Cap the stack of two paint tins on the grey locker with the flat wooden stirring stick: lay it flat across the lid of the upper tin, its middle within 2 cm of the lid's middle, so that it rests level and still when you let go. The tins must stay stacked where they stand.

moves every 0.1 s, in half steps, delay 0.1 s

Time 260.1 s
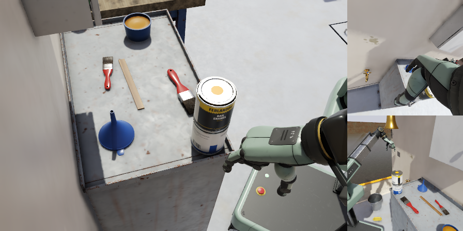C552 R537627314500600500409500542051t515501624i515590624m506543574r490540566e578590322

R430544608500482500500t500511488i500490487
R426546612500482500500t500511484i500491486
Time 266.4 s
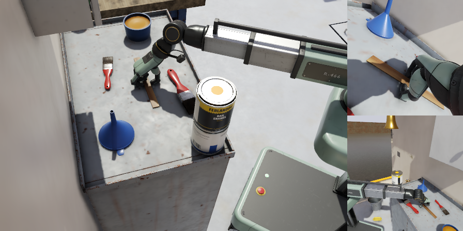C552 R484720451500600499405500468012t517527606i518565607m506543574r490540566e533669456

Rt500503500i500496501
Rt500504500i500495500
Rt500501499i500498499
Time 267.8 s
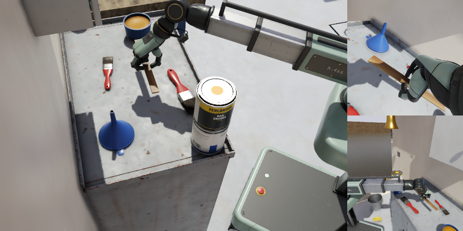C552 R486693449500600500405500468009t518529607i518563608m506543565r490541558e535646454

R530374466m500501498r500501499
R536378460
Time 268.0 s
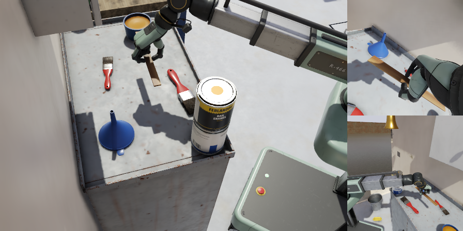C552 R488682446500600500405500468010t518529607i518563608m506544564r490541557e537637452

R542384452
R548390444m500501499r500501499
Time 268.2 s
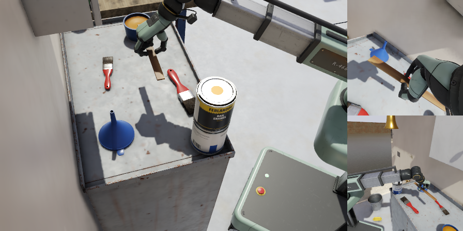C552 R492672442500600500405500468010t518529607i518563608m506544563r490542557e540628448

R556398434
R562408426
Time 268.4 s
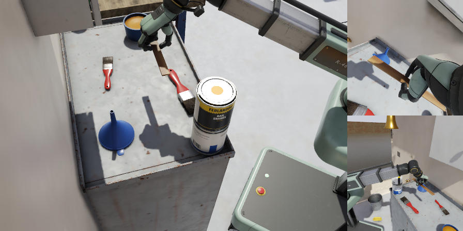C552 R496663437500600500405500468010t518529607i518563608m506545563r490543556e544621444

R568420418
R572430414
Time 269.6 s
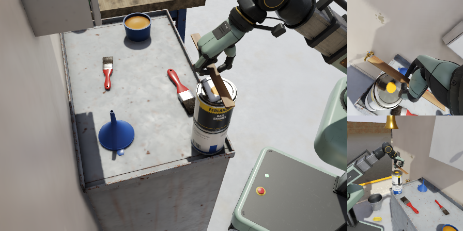C552 R533648391500600500405500468010t518529607i518563608m506545563r490543556e579611406

R524538474
R512532488
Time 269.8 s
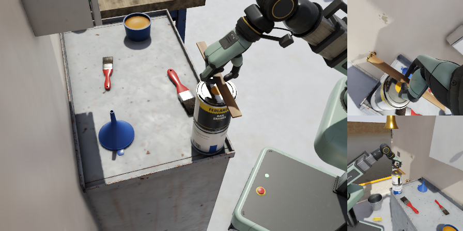C552 R536651388500600500405500468010t518529607i518563608m506545563r490543556e582614403

hold
R500508500
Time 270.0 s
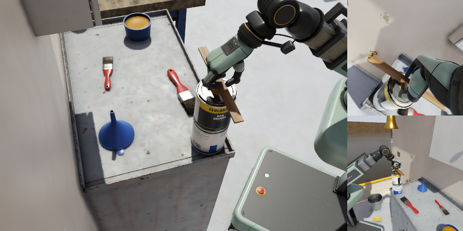C552 R537654387500600500405500468010t518529607i518563608m506545563r490543556e583616403

hold
R500500502
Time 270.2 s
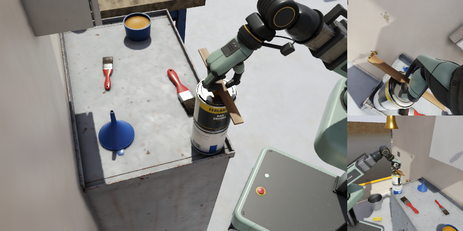C552 R537654387500600500405500468010t518529607i518563608m506545563r490543556e583616403

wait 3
Rt499508496i502490495
R498498504
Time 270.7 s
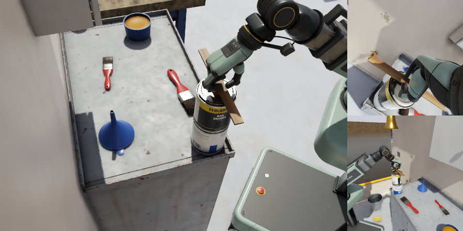C552 R537654387500600500405500468010t518529607i518563608m506545563r490543556e583616403

hold
hold
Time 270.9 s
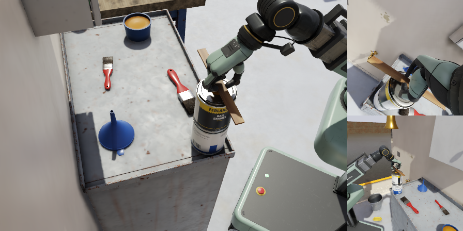C552 R536654387500600500405500468010t517529607i518563608m506545563r490543556e582616403

hold
R498512502
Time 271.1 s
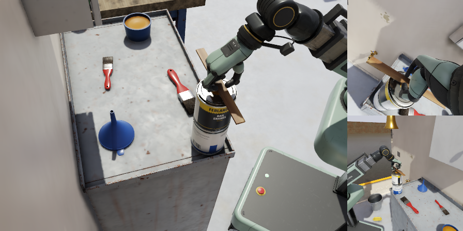C552 R536654387500600500405500468010t517529607i518563608m506545563r490543556e582616403

R498524502
R498530502
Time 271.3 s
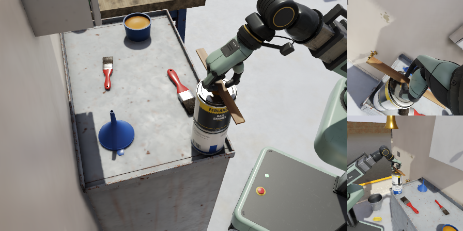C552 R536655387500600500405500468010t517529607i518563608m506545563r490543556e582618403

R498528502
R500520502
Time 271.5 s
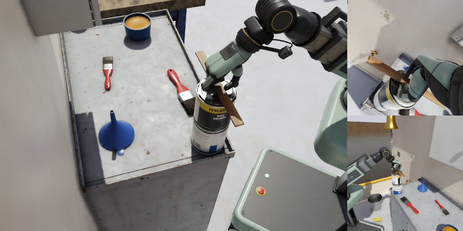C552 R536658387500600500405500468010t517529607i518563608m506545563r490543556e583620403

R500514502
hold
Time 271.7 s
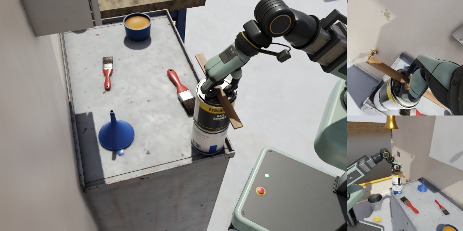C552 R536660387500600500405500468010t517529607i518563608m506545563r490543556e583621403

hold
hold
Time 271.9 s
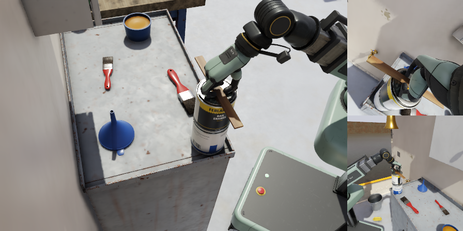C552 R536660387500600500405500468011t517528607i518564608m506545563r490543556e583621403

R498502502t500504499i501495498
R498500502t500500501i500499500
Rt500499500i500501500
R500498502
R500494502t500498500i500502500
R500486502t500498500i500502500
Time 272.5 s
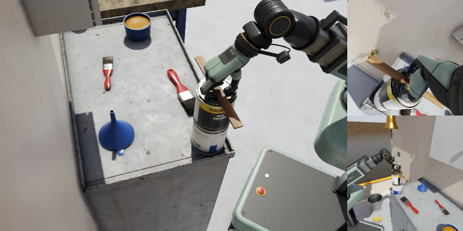C552 R536659387500600500405500468012t517528607i518565608m506545563r490543556e583621403

R502468504t499495500i499505500m500500501
R504446504t499493500i499508500m500499505r500498505
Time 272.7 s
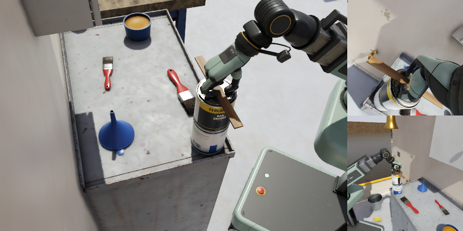C552 R536658387500600500405500468015t517526607i518567608m506545563r490543556e583619403

R512420508t499490500i499510499m500499506r500499505
R522402510t499493500i499508499m500500506r500499505
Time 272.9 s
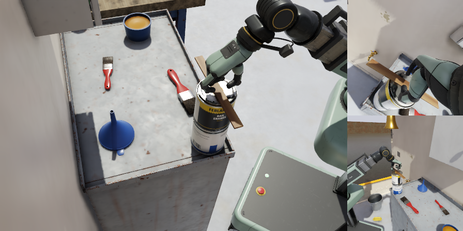C552 R537652388500600500405500468023t516520607i517573608m506544567r490541560e583615403

R534398514t500496500m500500506r500499505
R542408516m500499505r500499505
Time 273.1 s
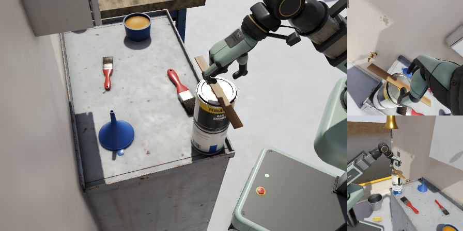C552 R539643388500600500405500468029t516516607i516577607m506544570r490541562e584607404

R540432516m500499504r500499504
R532454514
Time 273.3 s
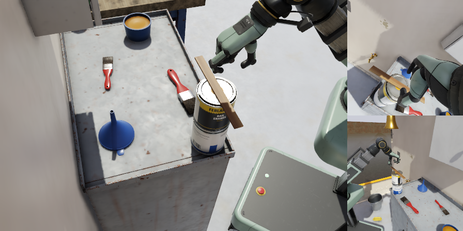C552 R544636390500600500405500468029t516516607i516577607m506543574r490540566e587602405

R520476510
hold
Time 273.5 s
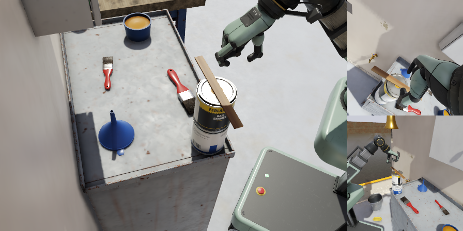C552 R545634390500600500405500468029t516516607i516577607m506543574r490540566e589600405

R502496504
hold
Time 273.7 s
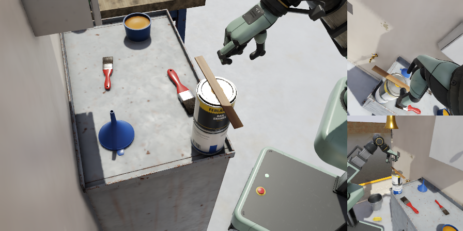C552 R546634391500600500405500468029t516516607i516577607m506543574r490540566e589600405

hold
hold
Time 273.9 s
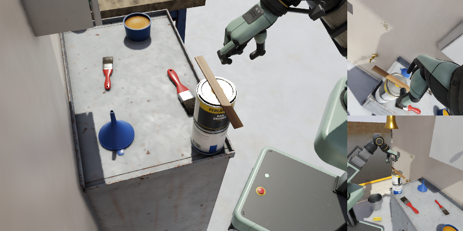C552 R546634391500600500405500468029t516516607i516577607m506543574r490540566e589599405

hold
hold
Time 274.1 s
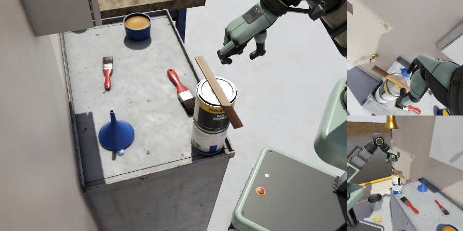C552 R546634391500600500405500468029t516516607i516577607m506543574r490540566e589599405

hold
hold
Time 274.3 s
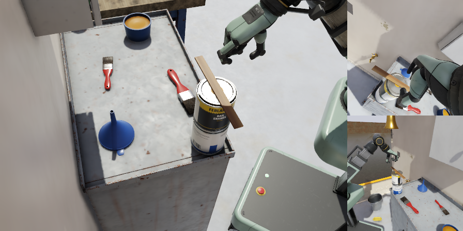C552 R546634391500600500405500468029t516516607i516577607m506543574r490540566e589599405

done
